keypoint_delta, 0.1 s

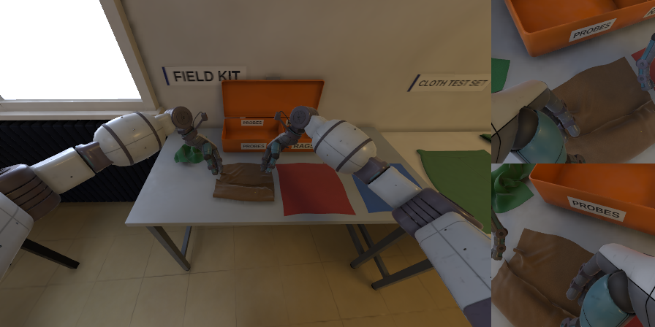R 92 550 516, -37 63 -68, -21 66 72, 29, tips 21 33 153, 30 83 154, 5 83 154. L -125 551 511, 36 63 -69, -22 -66 -72, 29, tips 21 -33 153, 30 -83 155, 6 -83 154. Base. Head 0 45. Camera 1448, 0 71 71, 100 0 0

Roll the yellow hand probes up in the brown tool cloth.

R499496495503504500502508509t500499500i500501500m500501500 L500497496497501499500506506t500501500i500499500m500500500 B500500500
